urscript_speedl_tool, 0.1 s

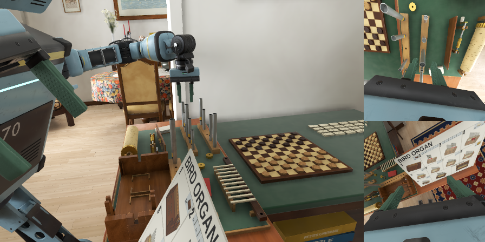R -144 88 228, 50 87 7, -5 11 -99, 110. L 3 250 901, 0 100 0, -100 0 1, 34. Base. Camera 453, -2 36 93, 100 5 0

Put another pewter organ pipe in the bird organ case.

speedl(in_tool([0.000, 0.000, 0.000, 0.00, 0.00, 0.00]), a=5) # right
rq_move(0) # right
speedl(in_tool([-0.022, -0.009, 0.004, 0.00, 0.00, 0.00]), a=5) # left
rq_move(176) # left
set_base([0.000, 0.000, 0.00])
